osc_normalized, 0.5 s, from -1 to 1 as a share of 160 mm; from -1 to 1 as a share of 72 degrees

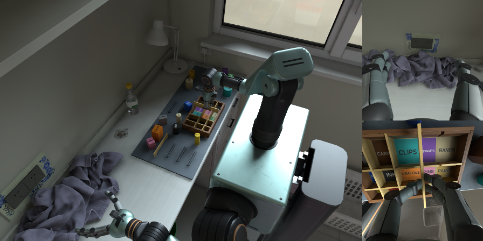R 402 -589 86, 1 -10 -100, 1 -100 10, 0, tips 0 -7 145, 12 7 147, -12 8 146. L 482 246 316, 98 0 -19, 0 -100 0, 126, tips 0 75 145, 12 -74 147, -12 -74 147. Base. Camera 42 474 1210, 30 -60 -74, -90 -44 -1

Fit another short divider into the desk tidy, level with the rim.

[0.002, -0.015, -0.036, -0.012, -0.002, -0.014, 1.00, 0.000, 0.000, 0.000, 0.000, 0.000, 0.000, 0.000, 0.000, 0.000, 0.000, 0.000, 0.000, 0.000, 0.000, 0.000, -1.00, 0.000, 0.000, 0.000, 0.000, 0.000, 0.000, 0.000, 0.000, 0.000, 0.000, 0.000, 0.000]
